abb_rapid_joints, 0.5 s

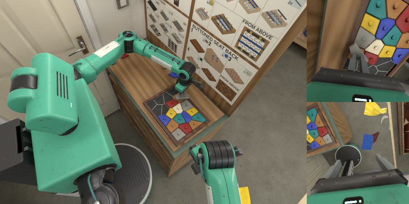R joints 93 66 -69 132 -73 106 -112, 403 -288 297, 0 0 -100, 0 -100 0, 110. L joints 80 32 -87 95 81 -88 -6, 607 126 97, 0 -1 -100, -93 -37 0, 13. Torso joints 660. Base. Camera 215 -320 965, 21 47 -86, 90 -44 -2
T_ROB_R: MoveAbsJ [93.0,66.1,-69.3,131.5,-73.1,106.4,-111.9], vmax, fine, tool0;
T_ROB_R: g_MoveTo 110.0;
T_ROB_L: MoveAbsJ [80.2,32.4,-87.3,95.0,81.3,-87.6,-6.0], vmax, fine, tool0;
T_ROB_L: g_MoveTo 12.6;
Set_torso [660.4];
Set_base [0.0,0.0,0.0];

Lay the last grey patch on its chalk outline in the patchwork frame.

T_ROB_R: MoveAbsJ [93.0,66.1,-69.4,131.5,-73.2,106.4,-112.0], vmax, fine, tool0;
T_ROB_L: MoveAbsJ [81.0,35.1,-89.8,105.9,81.6,-86.9,-46.0], vmax, fine, tool0;
T_ROB_L: g_MoveTo 0.0;
Set_base [0.1,0.0,0.0];
